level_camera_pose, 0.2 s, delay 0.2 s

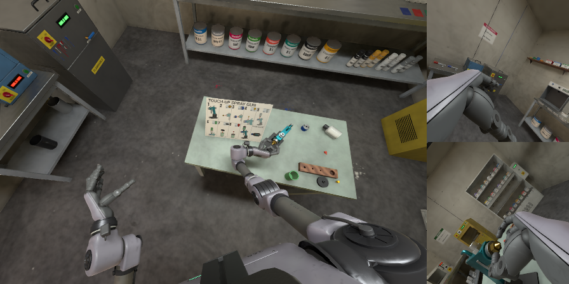R 350 766 291, 75 -1 66, 66 -1 -75, 17, tips 15 24 108, 23 69 109, 5 44 74, -11 40 66, -27 38 59. L -341 506 69, 25 36 90, 91 22 -34, 96, tips 15 12 123, 26 -105 124, 5 -106 125, -16 -106 122, -40 -102 103. Base. Head -18 69. Camera 958, 0 93 36, 100 0 0
R588692323575499566566499425017t500500500i500500500m500500500r500500500l500500500 L415627267525536590591522466096t500500500i500500500m500500500r500500500l500500500 B500500500 E500500

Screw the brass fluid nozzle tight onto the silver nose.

R588692323575499566566499425011t501505500i500495500m500500499r500501499l500500499
